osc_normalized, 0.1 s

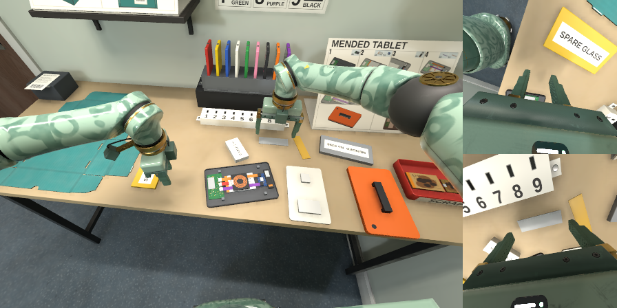R 621 -191 52, 0 0 -100, -22 -98 0, 110. L 465 149 71, 1 -1 -100, 100 6 1, 40. Base. Head -4 52. Camera 155 -6 535, 62 -5 -78, -7 -100 0

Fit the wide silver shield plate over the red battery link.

[0.004, -0.004, -0.025, 0.000, 0.000, 0.000, -1.00, 0.000, 0.000, 0.000, 0.000, 0.000, 0.000, 0.28, 0.000, 0.000, 0.000, 0.000, 0.000]
